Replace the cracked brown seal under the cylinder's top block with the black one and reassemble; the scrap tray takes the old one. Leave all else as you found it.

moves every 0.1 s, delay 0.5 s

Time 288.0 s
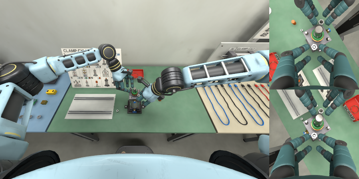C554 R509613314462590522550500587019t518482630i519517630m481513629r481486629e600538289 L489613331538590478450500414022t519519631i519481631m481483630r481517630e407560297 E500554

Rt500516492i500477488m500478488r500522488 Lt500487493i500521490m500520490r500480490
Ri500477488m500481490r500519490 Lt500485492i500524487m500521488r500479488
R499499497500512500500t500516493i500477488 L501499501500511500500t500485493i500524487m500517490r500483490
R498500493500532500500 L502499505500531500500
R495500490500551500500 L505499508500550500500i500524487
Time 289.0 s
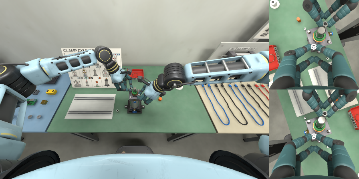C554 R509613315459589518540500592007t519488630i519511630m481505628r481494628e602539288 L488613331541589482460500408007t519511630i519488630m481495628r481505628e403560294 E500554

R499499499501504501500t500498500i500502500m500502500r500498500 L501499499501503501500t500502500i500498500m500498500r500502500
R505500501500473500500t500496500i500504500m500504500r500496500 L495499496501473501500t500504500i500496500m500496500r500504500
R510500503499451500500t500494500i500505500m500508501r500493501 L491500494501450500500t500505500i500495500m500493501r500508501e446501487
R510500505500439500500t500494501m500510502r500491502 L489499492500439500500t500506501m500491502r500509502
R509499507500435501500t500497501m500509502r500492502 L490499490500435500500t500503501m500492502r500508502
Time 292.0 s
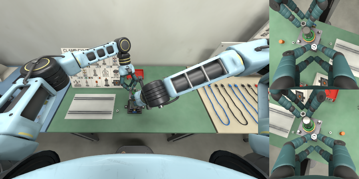C555 R506613313482589541592500540014t518485630i519515630m481509628r481492628e584534297 L491613333518589459408500460014t519514630i519484630m481491629r481509629e427561304 E500554

Rt500504500i500496500r500503501 Lt500495500i500506500m500505500r500495500
Rt500505500i500495500m500497500r500502500 Lt500494500i500506500m500504500r500496500
Rt500504499i500494498m500494498r500506498 Lt500497499i500504499m500505499r500495499
Rt500509496i500486494m500486494r500515493 Lt500493497i500512495m500512495r500489495
Rt500515492i500478488m500479489r500522488 Lt500489494i500520490m500519490r500481490
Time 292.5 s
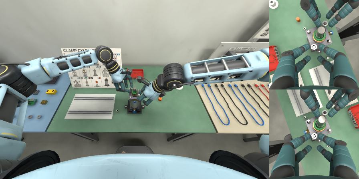C554 R509613316458590513530500595017t518483631i519516631m481515630r481486631e601537288 L488613330542590487470500405019t519518631i519482631m481484631r481516631e403560295 E500554

Rt500515492i500477487m500481489r500519489 Lt500487494i500522489m500519490r500481490
R499499497500512499500t500515493i500477488m500482490r500518490 L501499501500511500500t500487494i500523488m500516491r500483491
R498499493500532499500i500477488 L502499505500531500500t500486494i500525487m500518490r500482490e524500515
R495499489500551499500 L505499508500550500500
R493499488500561500500 L508499509500562500500
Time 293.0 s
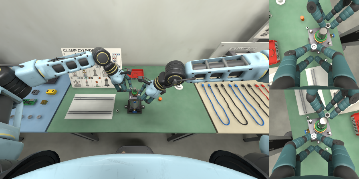C554 R509612316455589510521500598008t518488630i519512630m481507629r481494628e603539287 L488613330544589490478500402009t519512630i519487631m481493629r481507629e400560292 E500554

R491499490501566501500e455488526 L510499508500566499500
R489499492501567501500e442492530 L511499506500567499500
R489499494502555501500t500508497i500488495m500491496r500509496e446495526 L510499503500555499500t500493497i500513494m500509495r500491495
R493499496501534501500t500501500i500501500m500499500r500500499 L507499501500534500500t500501500i500501500m500500499r500499500
R499499498501504501500t500498500i500502500m500502500r500498500 L501499498501503500500t500502500i500498500m500498500r500502500
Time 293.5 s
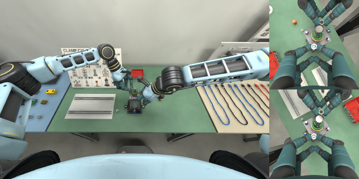C554 R509612315464590525555499583007t518488630i519511630m481506628r481495628e600535289 L489613332537589475445499417007t519511630i519488631m481495628r481505628e406560296 E500554

R505500501500473501500t500496500i500504500m500504500r500496500 L495499496501473501500t500504500i500496500m500496500r500504500
R509500503500451500500t500494500i500505500m500508501r500492501e551503476 L490500494501451501500t500505500i500494500m500492501r500508501e448502486
R510500505500439500500t500494500i500505500m500509501r500491501e553504471 L489499492500439500500t500506501i500494500m500491502r500509502e437500480
R509499507500435501500t500497501m500508502r500491502 L490499490500434500500t500503501i500496500m500492502r500509502e435498474
R507498510500434502500 L491498488500433499500m500494501e440495471
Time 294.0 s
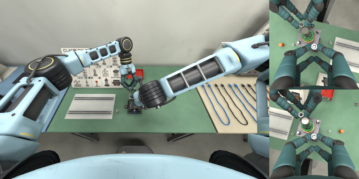C555 R506612312490589544597500524009t518487630i519513631m481507629r481494629e581532298 L492613333511589455403500477010t519513630i519487631m481493629r481506629e430560304 E500554

R504497510501446502500t500509500i500496500m500498501r500502501 L494498488500445498500t500495500i500505500m500503501r500497501
R502498507501466503500t501505500i500496501r500503501 L496498492499465498500i500505500m500503501r500497501
Rt501505500m500496500r500504500 L499499495t500495500i500505500m500504500r500496500
R500499501500494501500t500503500i500496500m500496500r500504500 Lt500495500i500505500m500504500r500496500
Rt500502499i500497499m500498499r500503499 Lt500498499i500504499m500504499r500496499
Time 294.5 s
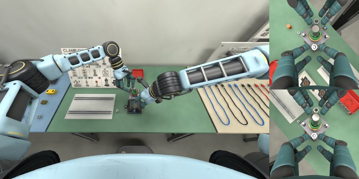C554 R509613314465590525557500582022t518480631i519518631m481517630r481484630e596533290 L489613332536590474442500419022t519519631i519481631m481484630r481516630e412560299 E500554

Rt500507497i500490496m500491496r500510496 Lt500493497i500512495m500512495r500488495
Rt500513494i500482491m500482491r500517491 Lt500488494i500520490m500519490r500480490
Rt500516493i500477488m500479489r500521489 Lt500485493i500524487m500521488r500479488
R500500496500512500500m500484491r500516491 L501499501500511500500m500517490r500483490
R498500492500532499500t500516493m500484492e496495503 L502499505500532500500i500524488m500517491
